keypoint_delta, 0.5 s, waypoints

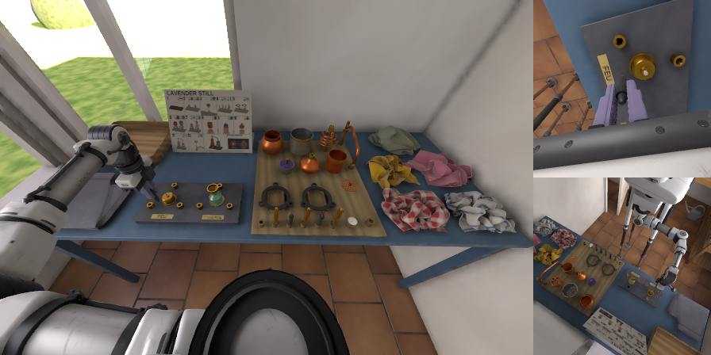R -395 490 380, 0 100 -1, 2 1 100, 15. Base. Camera 612, 0 74 68, 100 0 0

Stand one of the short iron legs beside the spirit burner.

R449516509499501514498501485 B500500500
